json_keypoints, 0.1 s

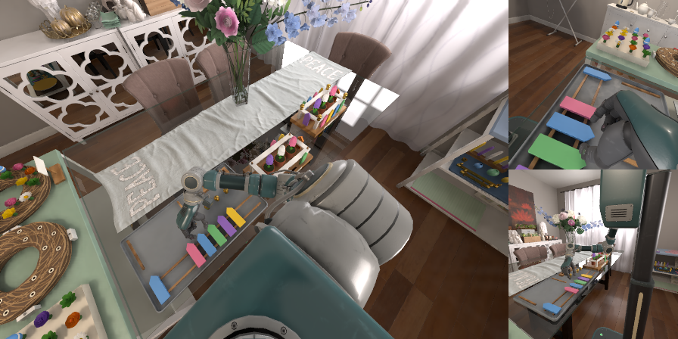R 331 11 73, -38 1 -92, 2 100 0, 22, tips 15 21 124, 15 73 126, 6 43 74, -10 40 66, -22 39 59. Base. Head -46 60. Camera 99 -50 755, 34 -36 -87, -72 -69 0
{"arm": {"points": [377.2, 9.8, 183.6, 330.8, -10.3, 72.7, 331.7, 31.9, 72.8], "thumb": [15.2, 21.1, 124.2], "index": [15.3, 73.3, 125.7], "middle": [6.4, 43.3, 74.1], "ring": [-10.0, 40.5, 65.8], "little": [-21.7, 39.3, 59.4]}, "base": [0.0, 0.0, 0.000], "head": [-0.803, 1.051]}

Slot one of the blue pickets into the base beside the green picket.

{"arm": {"points": [380.5, 25.8, 167.5, 329.2, 5.1, 58.9, 330.1, 47.5, 58.7], "thumb": [15.3, 21.0, 124.2], "index": [15.3, 73.2, 125.6], "middle": [6.4, 43.4, 74.3], "ring": [-10.0, 40.8, 65.1], "little": [-21.5, 39.3, 59.5]}}
